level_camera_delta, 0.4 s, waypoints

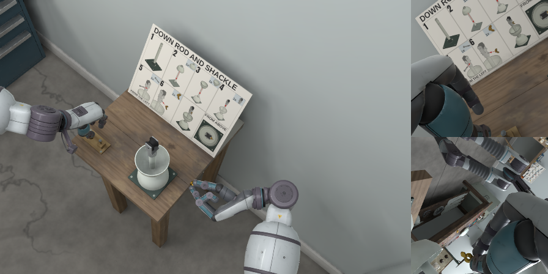R 95 1143 366, -83 2 56, -52 34 -78, 0, tips 22 48 153, 25 67 155, 9 56 78. L -234 1245 592, 6 100 7, -63 9 -77, 8, tips 22 -38 153, 24 -79 155, 9 -54 93. Base. Camera 1368, 10 90 42, 99 -11 0

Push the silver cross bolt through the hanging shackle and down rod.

R500500500500500500501t501506498i501494498m500500500 L498524500500500500501t500500500i500500500m500499500 B500500500
